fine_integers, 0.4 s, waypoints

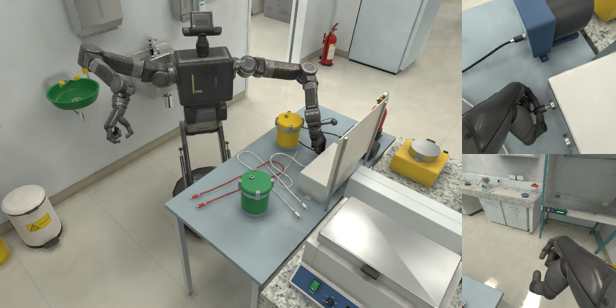R 466 -398 301, 43 30 -85, 57 -82 0, 14, tips 17 26 106, 17 68 108, 6 43 74, -10 40 66, -21 39 59. L 432 514 30, 57 -20 -80, 50 -68 53, 2, tips 18 -34 106, 18 -58 108, 6 -45 63, -10 -43 55, -22 -42 51. Base. Camera 1591 -208 1126, -75 17 -64, 22 98 0
46640,-39819,30092,-27420,-8672,-7794,1442,1695,2614,10628,1736,6780,10797,620,4333,7399,-997,4017,6563,-2104,3876,5926,43153,51372,2967,24649,9460,6805,229,1813,-3410,10579,1833,-5767,10779,619,-4511,6270,-1034,-4311,5542,-2203,-4176,5068,0,0,0

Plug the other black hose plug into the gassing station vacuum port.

46603,-39829,30104,-27409,-8663,-7795,1480,1701,2608,10629,1733,6768,10799,620,4362,7383,-1006,4034,6568,-2070,3864,5919,43690,51673,3005,24520,9999,6780,6,1966,-4523,10062,2131,-4481,9980,622,-4436,6243,-1047,-4330,5500,-2163,-4177,5076,17,-10,1
